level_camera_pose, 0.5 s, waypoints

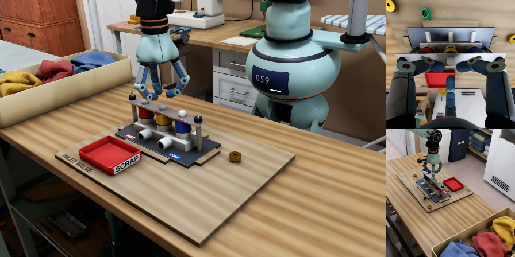R -86 306 746, 0 100 0, 33 0 -94, 24, tips 0 -20 133, 17 10 132, -17 10 132. Base. Camera 436, -2 46 89, 100 4 0
R478577437500600500533500406024t500500500i500500500m500500500 B500500500

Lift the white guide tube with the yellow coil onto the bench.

R479584437500600501534501406024t500499499
